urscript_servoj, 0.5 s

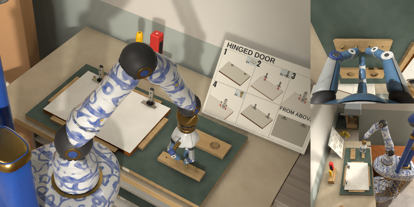R joints 46 27 22 125 -17 30 -80, 396 -165 72, 2 1 -100, 36 93 2, 19, tips 0 -17 147, 15 9 147, -15 9 147. Torso joints 576. Base. Camera -597 -817 1411, 57 46 -68, 65 -76 4
servoj([0.7973, 0.4683, 0.3794, 2.1793, -0.3022, 0.5242, -1.3966])
rq_move(222)
set_thumb([0.000, -0.017, 0.147])
set_index([0.015, 0.009, 0.147])
set_middle([-0.015, 0.009, 0.147])
set_torso([0.576])
set_base([0.000, 0.000, 0.0000])

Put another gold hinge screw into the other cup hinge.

servoj([0.8103, 0.5004, 0.3607, 2.1297, -0.3171, 0.5695, -1.4195])
rq_move(221)
set_middle([-0.014, 0.008, 0.147])
